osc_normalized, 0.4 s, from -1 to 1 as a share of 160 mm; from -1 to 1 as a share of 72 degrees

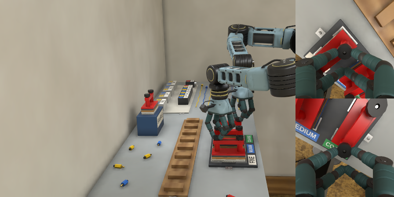R 336 9 102, 1 0 -100, 55 -83 1, 19, tips 18 -18 130, 19 17 131, -19 5 127, -19 -5 127. L 420 225 102, 0 0 -100, 74 -68 0, 19, tips 19 17 130, 19 -18 130, -19 -5 126, -19 5 126. Base. Camera 387 1659 596, 19 -95 -24, -98 -18 -6

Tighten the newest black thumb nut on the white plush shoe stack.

[-0.001, 0.088, 0.000, 0.005, 0.002, -0.645, 0.93, 0.000, 0.000, 0.000, 0.000, 0.000, 0.000, 0.000, 0.000, 0.000, 0.000, 0.000, 0.000, -0.021, 0.096, -0.001, -0.002, 0.001, -0.698, 0.93, 0.000, 0.000, 0.000, 0.000, 0.000, 0.000, 0.000, 0.000, 0.000, 0.000, 0.000, 0.000, 0.000, 0.000, 0.000]
